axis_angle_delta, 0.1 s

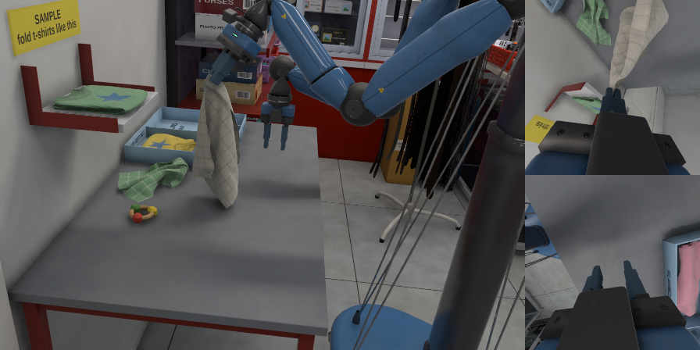R 495 -160 923, 1 10 -99, 100 -9 0, 40. L 645 57 1165, 53 23 -82, -67 70 -24, 2. Base. Camera 457 1141 1443, 5 -90 -43, -99 -8 7

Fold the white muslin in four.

right position: 0.0 0.0 0.0
left position: 0.4 -0.7 1.6; rotation: 0.31 -0.82 0.48 2.5; gripper: 0.0
base: 0.0 0.0 0.0
